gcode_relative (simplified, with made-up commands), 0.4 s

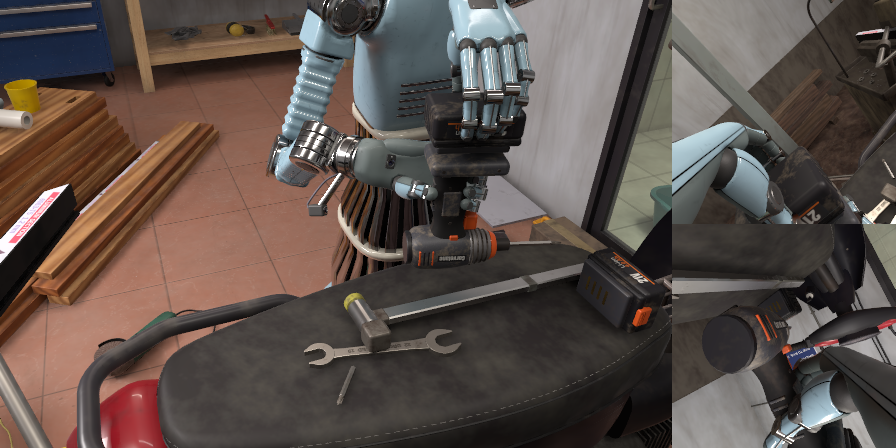R 559 -222 195, 92 -19 34, 27 94 -22, 35, tips 17 65 128, 24 116 127, 7 116 127, -11 118 122, -27 115 106. L 549 -201 304, 1 0 -100, -95 32 -1, 79, tips 16 -39 128, 25 -134 128, 6 -134 128, -11 -134 122, -27 -134 106. Camera 1140 -594 598, -78 29 -55, 35 94 0

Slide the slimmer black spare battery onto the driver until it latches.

T1 G91 G1 X0.0 Y-0.1 Z0.0 A0.0 B0.0 C0.0 S19.0
T2 G91 G1 X-0.1 Y-0.7 Z-12.7 A0.0 B0.0 C0.0 S63.8
